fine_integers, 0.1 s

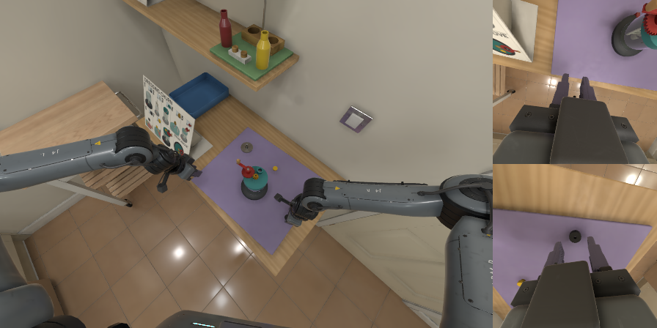R 352 -171 927, 0 0 -100, -96 28 0, 48. L 455 247 1065, 26 -17 -95, -55 -83 0, 24. Base. Camera 221 8 1681, 43 6 -90, 13 -99 0
35193,-17102,92651,-18781,25127,13,4755,45503,24682,106547,28843,-8707,4571,2440,0,0,0

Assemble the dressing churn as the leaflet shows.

35168,-16904,90651,-18795,25125,16,4755,45490,24712,106545,28845,-8708,4568,2440,0,26,-2
